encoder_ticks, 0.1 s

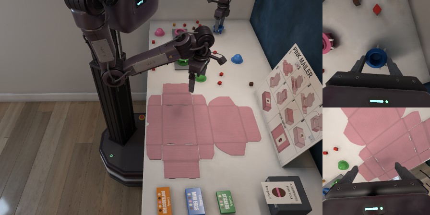R joints 3 -2 -36 110 0 -114 37, 376 3 984, 0 0 -100, 0 -100 0, 110. L joints 47 86 -103 62 -37 21 70, 236 687 848, 0 0 -100, 10 99 0, 64. Torso joints 865. Base. Camera 630 -743 1698, -33 57 -75, 87 49 -1
2081,2021,1636,3298,2043,755,2466,110,2585,3028,880,2750,1623,2282,2849,64,865,0,0,2048

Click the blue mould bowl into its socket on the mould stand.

2081,2021,1635,3298,2043,755,2466,110,2582,3032,879,2757,1634,2278,2854,40,865,0,0,2048
